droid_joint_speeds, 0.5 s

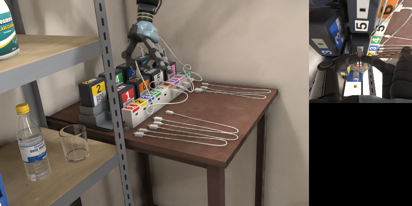R joints 15 72 -15 75 51 54 128, 778 -201 151, 4 42 -90, -99 11 1, 4, tips 0 -16 159, 30 117 164, 0 11 161, -30 122 159. Torso joints 821. Base. Camera 191 822 484, 43 -82 -37, -90 -43 -9

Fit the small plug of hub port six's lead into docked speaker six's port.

[0.00, 0.02, 0.00, -0.02, 0.00, 0.00, 0.00, 1.00, 0.000, 0.000, 0.000, 0.000, 0.000, 0.000, 0.000, 0.000, 0.000, 0.000, 0.000, 0.000, 0.000, 0.000, 0.000, 0.000]
